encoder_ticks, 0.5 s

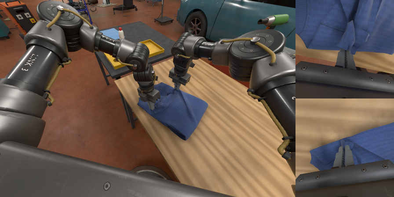R joints 99 -5 -120 55 -69 18 4, 645 -66 54, 9 -6 -99, -52 -85 0, 5. L joints 104 15 -118 105 -50 15 -30, 465 63 55, -14 -22 -97, -50 -83 26, 3. Torso joints 671. Base. Head 12 52. Camera 124 15 560, 61 13 -78, 20 -98 0
3170,1992,678,2678,1263,2256,2092,5,3229,2219,707,3245,1474,2215,1703,3,671,0,0,2048,2180,2634

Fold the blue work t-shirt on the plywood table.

3167,1979,673,2657,1264,2264,2086,0,3228,2226,704,3241,1474,2217,1692,0,671,0,0,2048,2179,2634
